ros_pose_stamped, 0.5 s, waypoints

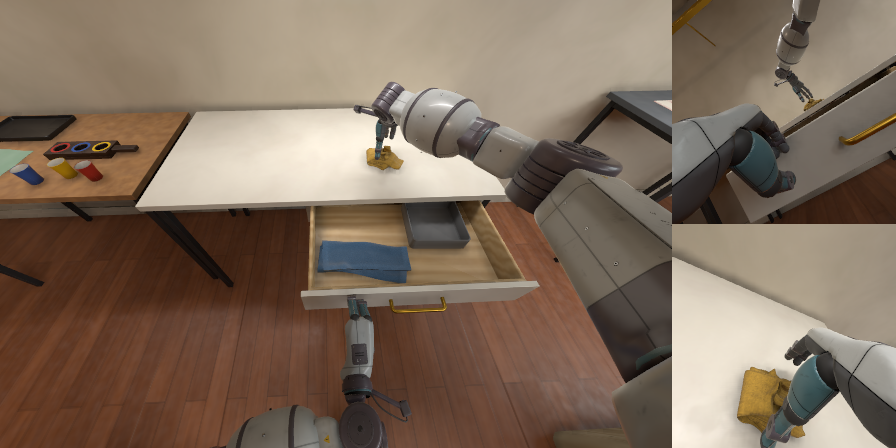R 987 -231 214, 4 -2 -100, 89 -45 4, 119, tips 21 -14 152, 30 130 153, 5 130 155. L 378 -71 79, 70 0 -71, -71 0 -70, 33, tips 21 -31 153, 30 -85 155, 6 -85 154. Base. Camera 190 -3 749, 61 -3 -80, -5 -100 0
right_pose: {position: {x: 0.9870, y: -0.2307, z: 0.2137}, orientation: {x: 0.851, y: 0.524, z: 0.012, w: 0.019}}
right_gripper: {position: 0.1190}
right_thumb: {thumb_x: 0.0212, thumb_y: -0.0137, thumb_z: 0.1519}
right_index: {index_x: 0.0296, index_y: 0.1295, index_z: 0.1534}
right_middle: {middle_x: 0.0054, middle_y: 0.1297, middle_z: 0.1546}
left_pose: {position: {x: 0.3775, y: -0.0712, z: 0.0791}, orientation: {x: -0.654, y: 0.653, z: -0.271, w: 0.268}}
left_gripper: {position: 0.0333}
left_thumb: {thumb_x: 0.0210, thumb_y: -0.0312, thumb_z: 0.1531}
left_index: {index_x: 0.0295, index_y: -0.0851, index_z: 0.1547}
left_middle: {middle_x: 0.0058, middle_y: -0.0848, middle_z: 0.1541}
base: {forward: 0.0000, left: 0.0000, turn_left: 0.000}

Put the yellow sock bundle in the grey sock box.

right_pose: {position: {x: 0.9889, y: -0.2341, z: 0.1549}, orientation: {x: 0.854, y: 0.520, z: 0.013, w: 0.019}}
right_gripper: {position: 0.1186}
right_thumb: {thumb_x: 0.0212, thumb_y: -0.0134, thumb_z: 0.1513}
right_index: {index_x: 0.0295, index_y: 0.1296, index_z: 0.1534}
right_middle: {middle_x: 0.0055, middle_y: 0.1291, middle_z: 0.1545}
left_pose: {position: {x: 0.3779, y: -0.0714, z: 0.0788}, orientation: {x: -0.654, y: 0.653, z: -0.270, w: 0.268}}
left_gripper: {position: 0.0335}
left_thumb: {thumb_x: 0.0210, thumb_y: -0.0309, thumb_z: 0.1532}
left_index: {index_x: 0.0295, index_y: -0.0850, index_z: 0.1547}
left_middle: {middle_x: 0.0059, middle_y: -0.0843, middle_z: 0.1536}
base: {forward: -0.0001, left: 0.0000, turn_left: 0.000}
